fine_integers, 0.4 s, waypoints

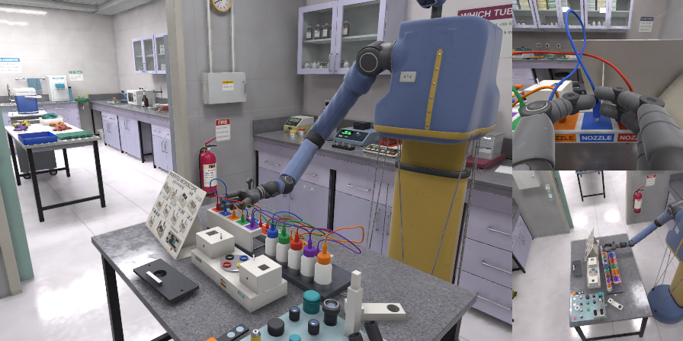R 734 -549 147, 99 -14 -5, -15 -99 -6, 1, tips 0 -15 158, 15 4 160, -15 14 161. Base. Camera 1669 499 690, -71 -65 -27, -68 74 -1
73371,-54898,14700,22269,-2230,21171,100,0,-1451,15810,1517,414,16010,-1517,1385,16123,0,0,0

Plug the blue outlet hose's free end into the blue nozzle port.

72999,-55007,14021,22271,-2257,21181,0,0,-172,15107,1517,-549,15429,-1517,-15,15423,2,-1,2
